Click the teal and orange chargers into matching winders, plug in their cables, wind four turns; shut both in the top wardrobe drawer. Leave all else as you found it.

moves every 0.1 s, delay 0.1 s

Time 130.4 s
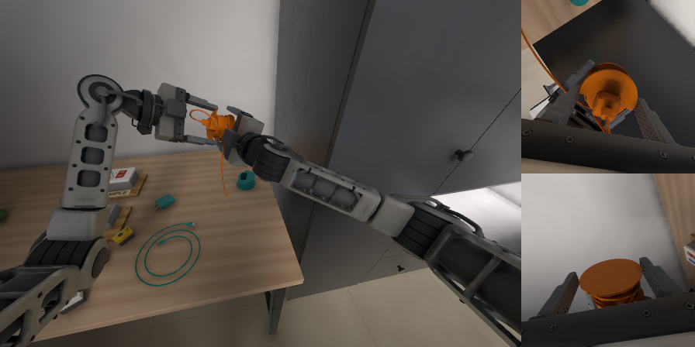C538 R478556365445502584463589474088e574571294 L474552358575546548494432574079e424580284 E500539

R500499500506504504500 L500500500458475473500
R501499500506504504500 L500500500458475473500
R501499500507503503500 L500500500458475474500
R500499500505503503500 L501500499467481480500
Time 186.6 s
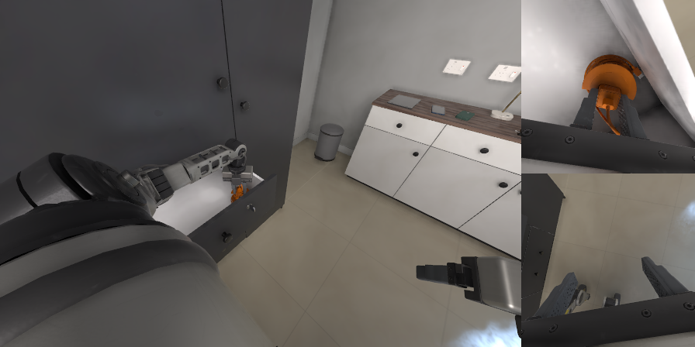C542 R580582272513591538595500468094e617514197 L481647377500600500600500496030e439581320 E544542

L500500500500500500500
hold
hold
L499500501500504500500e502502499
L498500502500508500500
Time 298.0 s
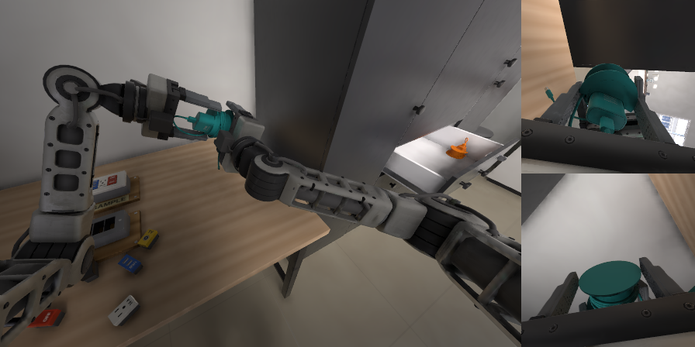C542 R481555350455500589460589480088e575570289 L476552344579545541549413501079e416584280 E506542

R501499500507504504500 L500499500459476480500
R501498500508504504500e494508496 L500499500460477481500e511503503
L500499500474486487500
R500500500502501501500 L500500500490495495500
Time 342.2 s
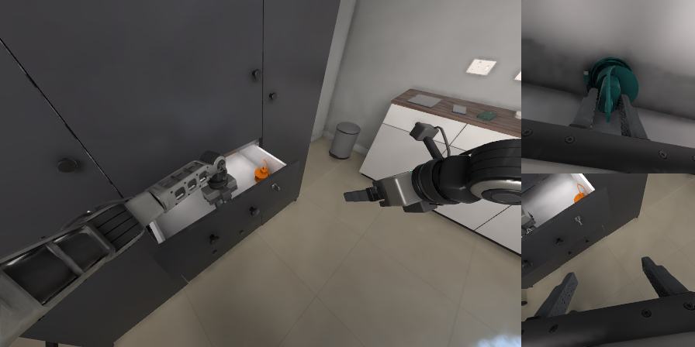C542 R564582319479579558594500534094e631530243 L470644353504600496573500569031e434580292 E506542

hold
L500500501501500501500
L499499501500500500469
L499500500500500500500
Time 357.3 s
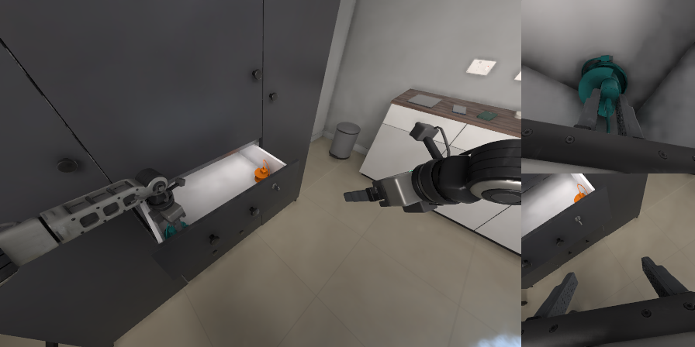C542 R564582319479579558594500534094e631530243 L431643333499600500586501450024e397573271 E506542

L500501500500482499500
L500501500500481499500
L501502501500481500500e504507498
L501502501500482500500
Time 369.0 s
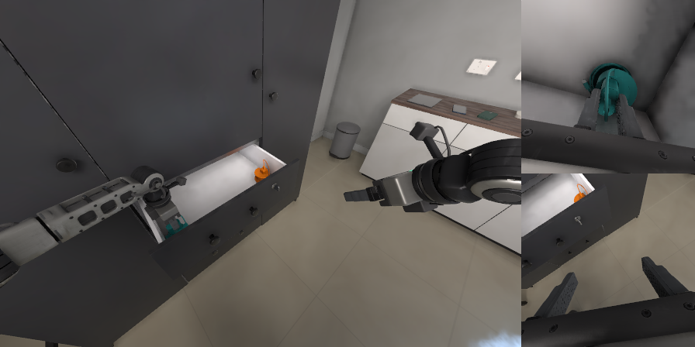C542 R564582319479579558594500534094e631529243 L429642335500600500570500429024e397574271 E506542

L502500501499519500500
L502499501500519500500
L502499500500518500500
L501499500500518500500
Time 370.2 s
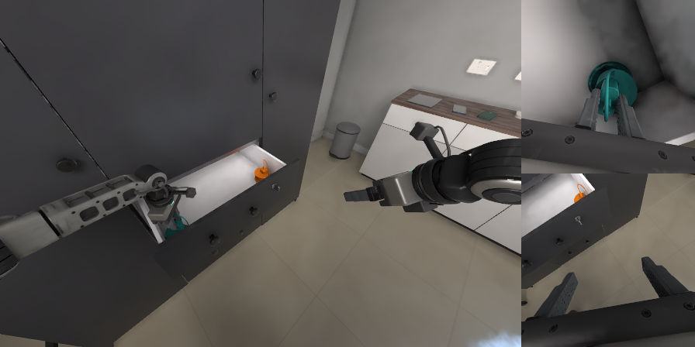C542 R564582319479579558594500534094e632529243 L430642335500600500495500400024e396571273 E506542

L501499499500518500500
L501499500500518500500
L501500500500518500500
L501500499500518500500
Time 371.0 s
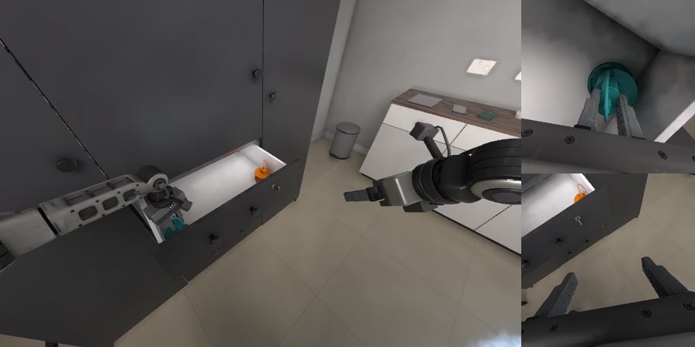C542 R564582319479579558594500534094e631529243 L431642334500600500443500418024e396569274 E506542

L500500499500514500500
L500500499500510500500
hold
L500499500
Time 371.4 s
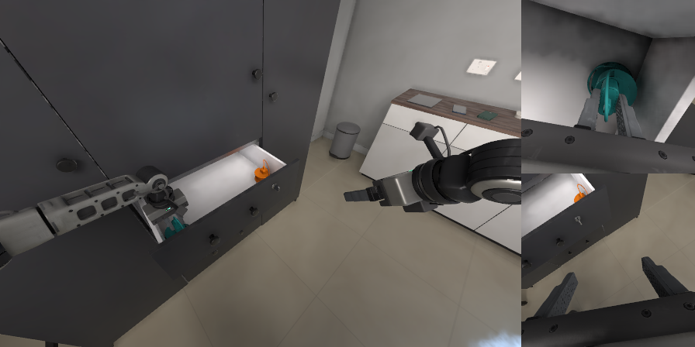C542 R564582319479579558594500534094e631529243 L431642334500600500427500432024e395569274 E506542

L500499500500500500500
hold
R499500500
R493502504497501503500
R485504508494502506500
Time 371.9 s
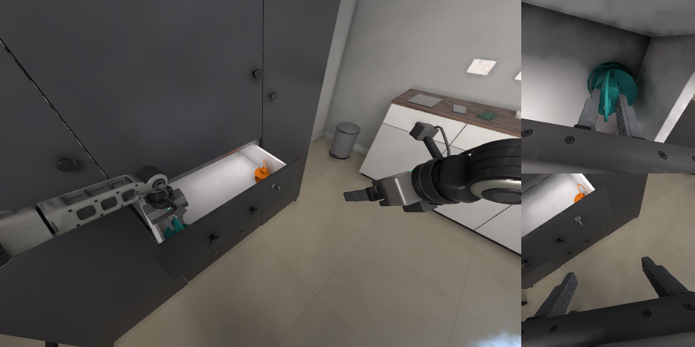C542 R563582320479579558594501534094e631529243 L431642334500600500426500433024e395568274 E506542

R477506513491503509500
R471508516488504511500
R468508517487505512500
R468508517487505513500
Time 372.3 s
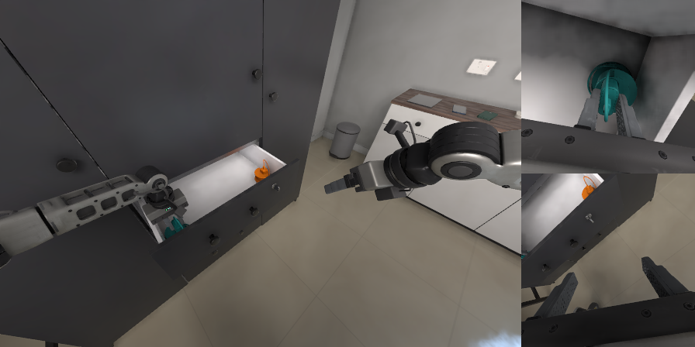C542 R552585325470583546594519527094e627528255 L431642334500600500426500433024e395568274 E506542

R468507517487504513500
R468507518487504513500e480502530
R468507518488504513500
R468507517488505512500
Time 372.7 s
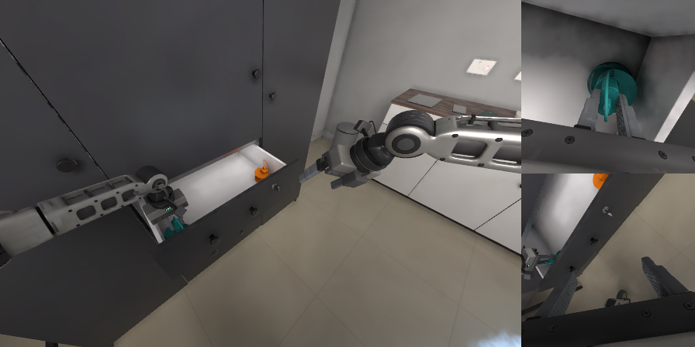C542 R538588333456584532590541515094e619528269 L431642334500600500426500433024e395569274 E506542

R468506517487505512500
R468506518487504513500
R468506518488504513500
R469506517488505512500e475516520
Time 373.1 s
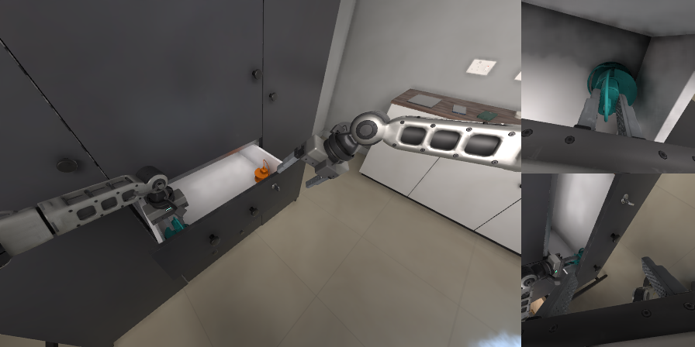C542 R524591341443580519581559499094e609534280 L431642334500600500426500433024e395569274 E506542

R468506517487505512500e473518518
R468505518487505513500e471521517 Le501502499
R468506518488505513500e469522516
R469506519488504512500e466522514
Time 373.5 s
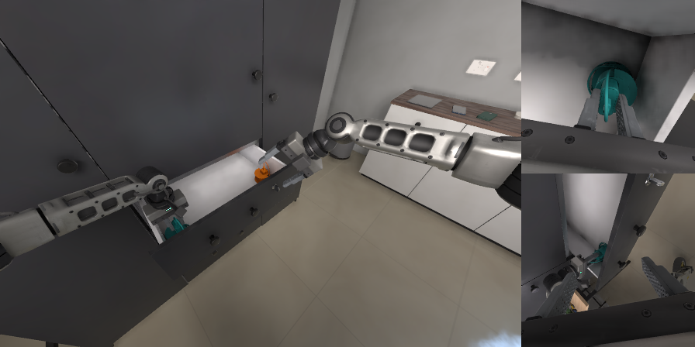C542 R510594348429570508568571480094e597542289 L431642334500600500426500433024e396569274 E506542

R469505519487504512500e462522512
R469505519487505512500e458521511
R469505519488505512500e454518509
R470504519489505512500e448515507
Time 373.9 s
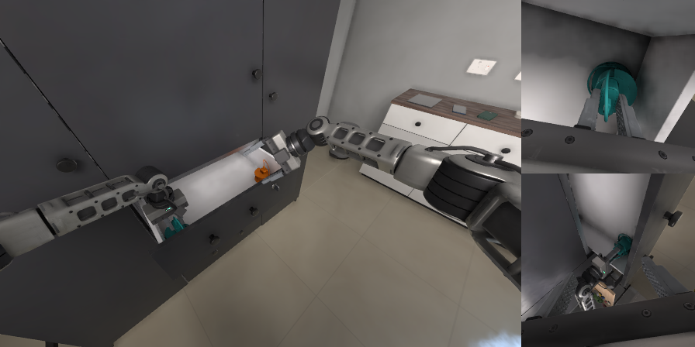C542 R496595356418557500553576462094e580552294 L431642334500600500426500433024e395569274 E506542

R476503516491504510500e450511503
R484503511493503507500
R493502506496502503500
hold
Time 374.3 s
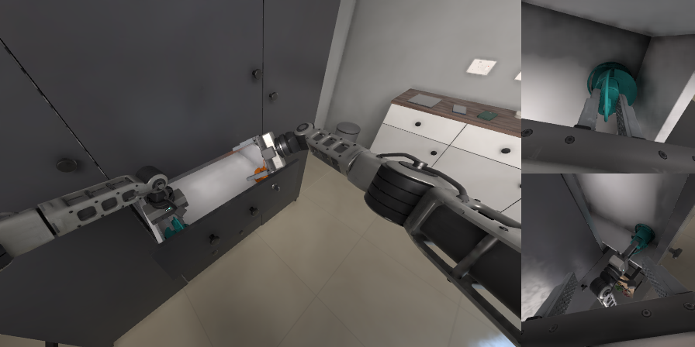C542 R486597362411546498541576450094e559556296 L431642334500600500426500433024e396569274 E506542

R501500502
hold
hold
L498499501502500501500
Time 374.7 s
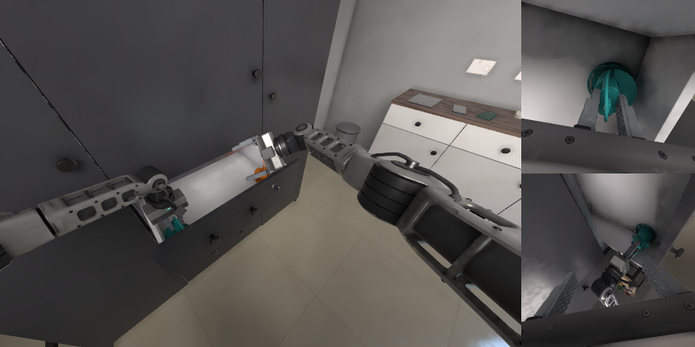C542 R486597362411546498540576449094e555556296 L431642334500600500426500433024e396569274 E506542

R501500500 L495498503503500502500
L494499503503500503500
L495499503503500503500
L498499501502500501500
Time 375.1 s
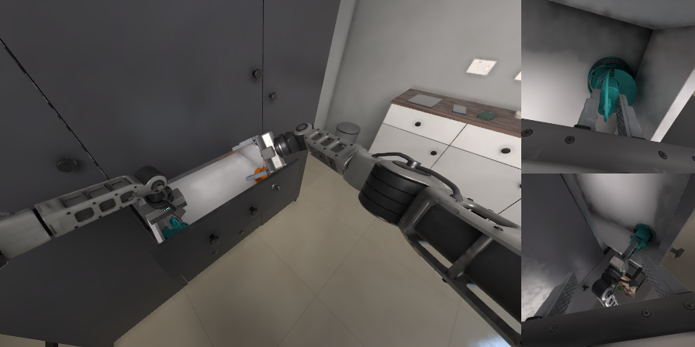C542 R486597362411546498540576449094e556556296 L429642335496600504426500433024e395569273 E506542

L499499500501500500500
hold
hold
hold
L502500500499500503500
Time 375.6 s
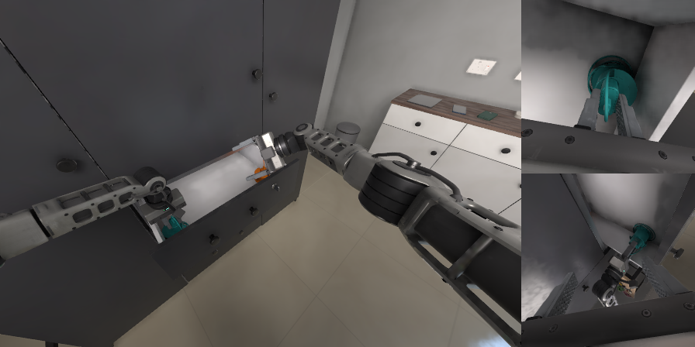C542 R486597362411546498540576449094e556556296 L429642335496600505426501433024e394568273 E506542

L504500501499500506500
L504500501499500506500
L502500501499500505500
L501501500
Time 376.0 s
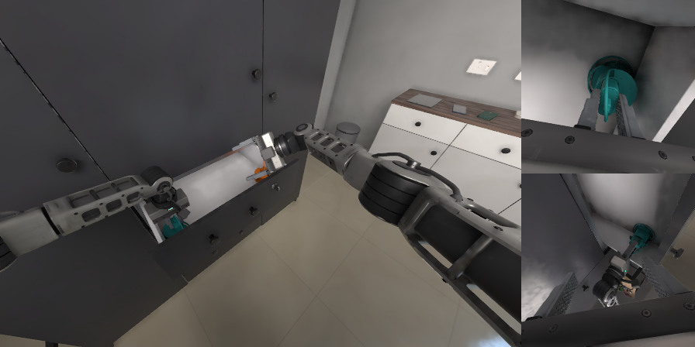C542 R486597362411546498540576449094e556556296 L430642335490599504426495433024e397569275 E506542

L500502500
L501502500500500499500
L502501500500500498500
L503501500500500498500
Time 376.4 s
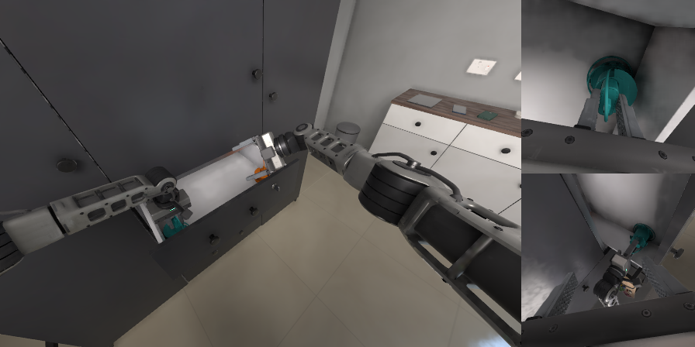C542 R486597362411546498541576449094e556556296 L430642335488599503426493433024e398570276 E506542

L503501500500500497500
L505501499500500497500
L505501499
L505501499500500498500
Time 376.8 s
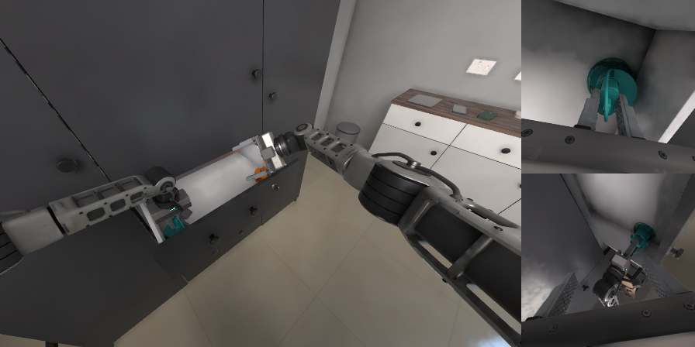C542 R486597362411546498540576449094e556556296 L431643335490599503426495433024e397570276 E506542

L505501500500500497500
L505501500
L505501500500499498500
L506501500500500497500
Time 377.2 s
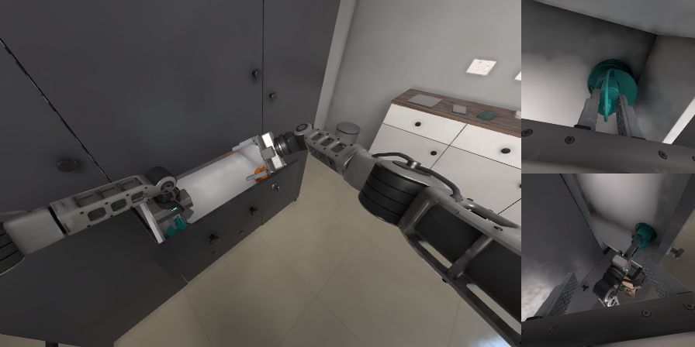C542 R486597362411546498540576449094e556556296 L433643335493600503426497433024e398570276 E506542

L505502499
L503501499
hold
hold
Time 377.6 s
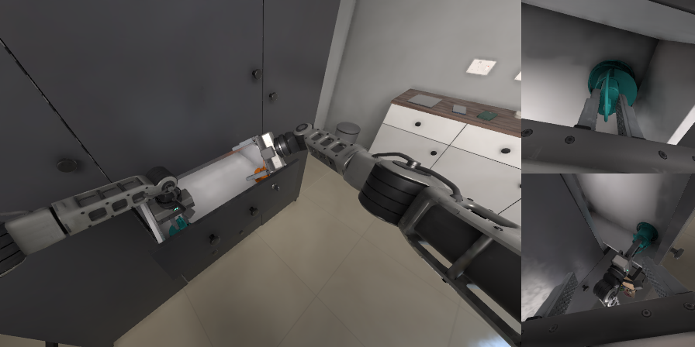C542 R486597362411546498540576449094e556556296 L435643335495600503426498433024e398571276 E506542

L499500500500499496500
L497498500500498494500
L495497499500495495500
L493497497500492497500
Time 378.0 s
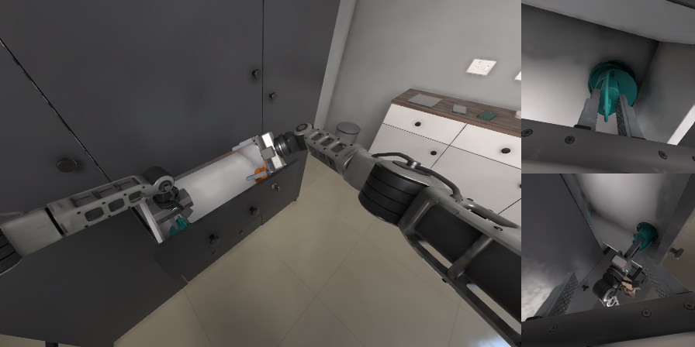C542 R486597362411546498540576449094e556556296 L435642335499600503427501432024e397570275 E506542

L493498496500490499500
L493499496500489500500
L494499497500490500500
L496499498500493500500
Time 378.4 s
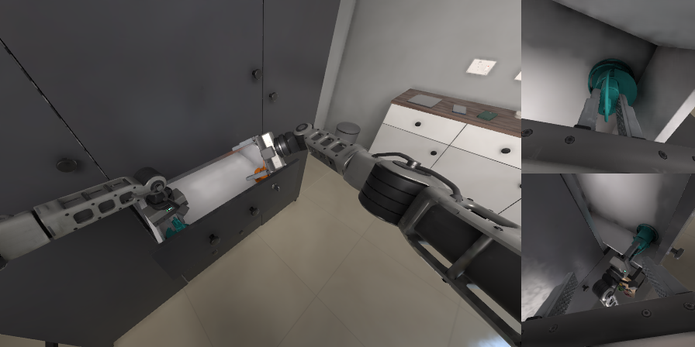C542 R486597362411546498540576449094e556556296 L432642333502600503437503422024e394569272 E506542

hold
L499500499500499500500
hold
hold
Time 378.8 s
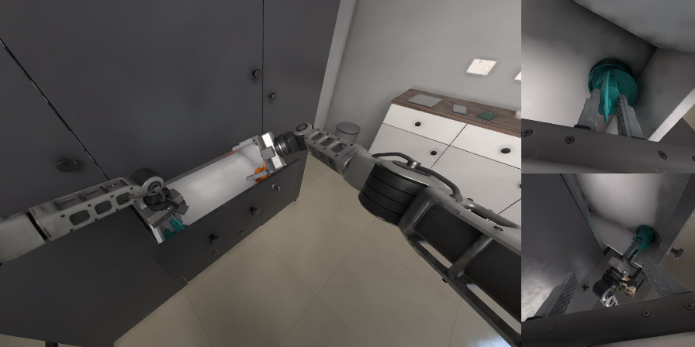C542 R486597362411546498540576449094e556556296 L431642333501600503442503419024e394569271 E506542

L500498500500496501500
L499497500500491501500
L499498500500486500500
L499499500500483500500
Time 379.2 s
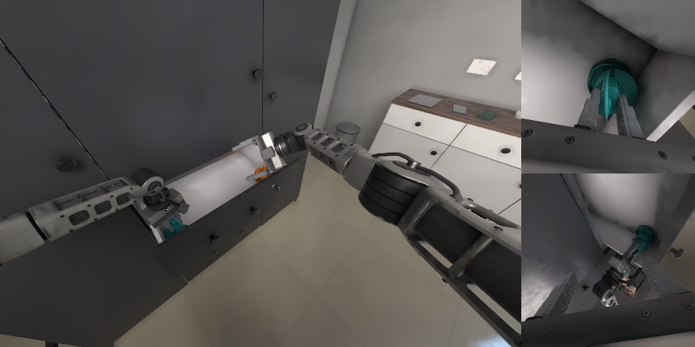C542 R486597362411546498540576449094e556556296 L431641333501600503448503415024e394569271 E506542

L499499501501482500500
L499499501501482500500
L499500501500481500500
L499500501500481500500
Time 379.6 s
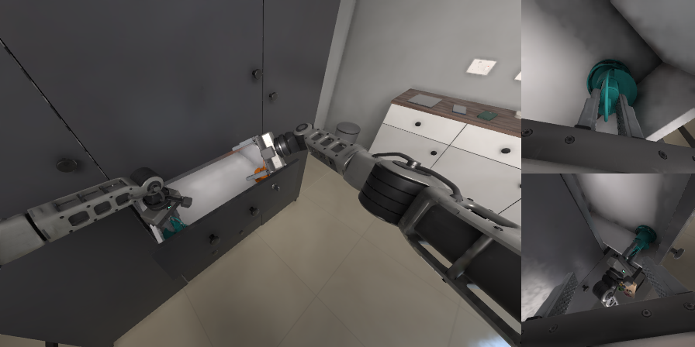C542 R486597362411546498540576449094e556556296 L430641333500600504472504404024e394570271 E506542

L499499501500481500500
L499499500500482500500
L499500500500482500500
L499500500500481500500
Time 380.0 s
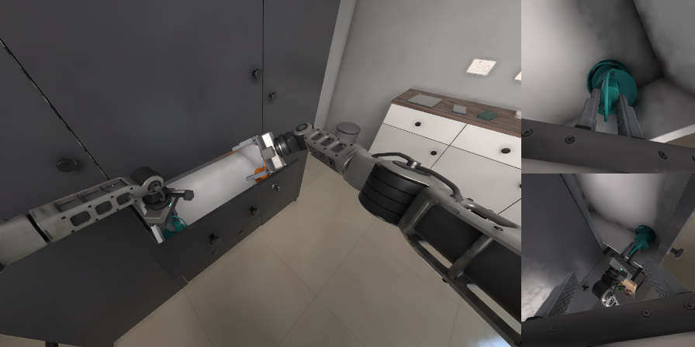C542 R486597362411546498540576449094e556556296 L429641333499600504500504400024e394571271 E506542

L499499500500481500500
L499499500500482500500
L499499500500482500500
L499500500500481500500
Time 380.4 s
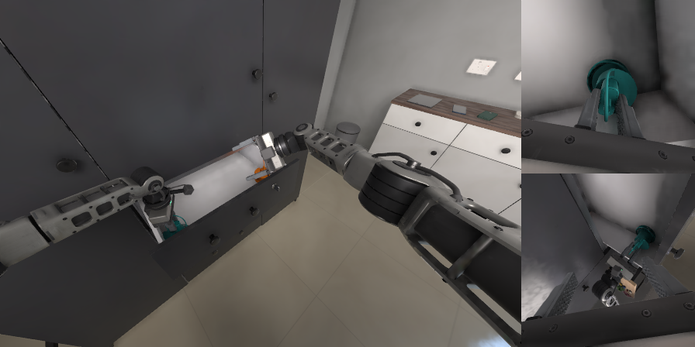C542 R486597362411546498540576449094e556556296 L429641333498600503525504403024e395571270 E506542

L498500500500481500500
L498499500500482500500
L499499500500482500500
L499500499500481500500
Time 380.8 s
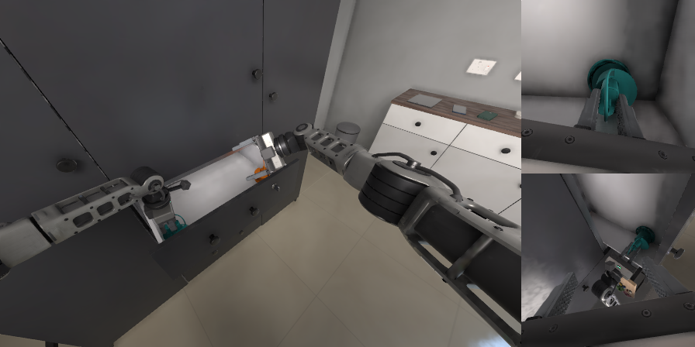C542 R486597362411546498540576449094e556556296 L428641333498600502554503416024e395572270 E506542

L499500499500481500500
L499499500500482500500
L500499499500482500500
L500499499500481500500
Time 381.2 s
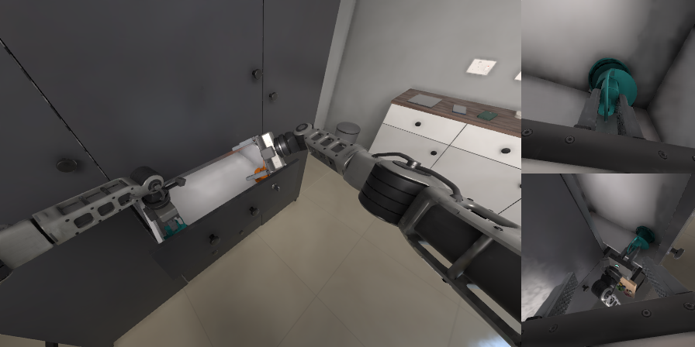C542 R486597362411546498540576449094e556556296 L428641333497600502573503432024e396573270 E506542

L499499499500481500500
L499500499500482501500
L499500499500482501500
L499499500500482500500
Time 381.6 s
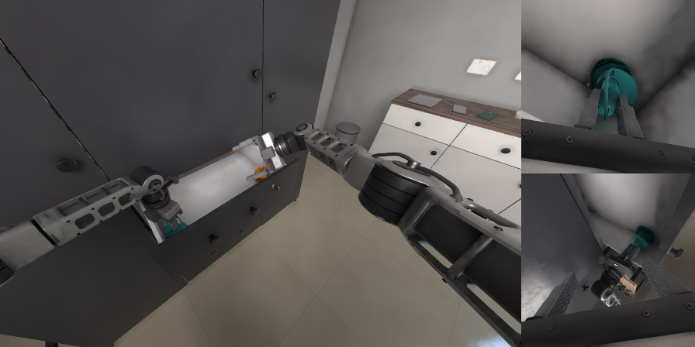C542 R486597362411546498541576449094e556556296 L428641333496600501591504458024e396574269 E506542

L499499499500481499500
L499500498500481500500
L500500499500482500500
L500499499500482500500e503506498
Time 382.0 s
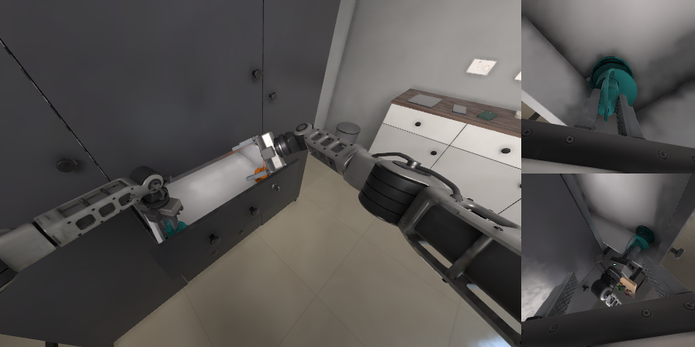C542 R486597362411546498541576449094e556556296 L427641332497600500599503485024e396575269 E506542

L500499499500481500500
L500499499500482500500
L499500499500486500500
L499500499500490500500
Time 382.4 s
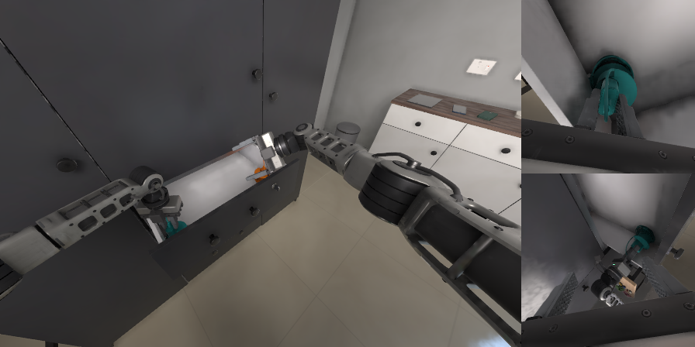C542 R486597362411546498541576449094e556556296 L427641332497600499599503513024e397577268 E506542

L500499500500495500500
hold
hold
L500500500
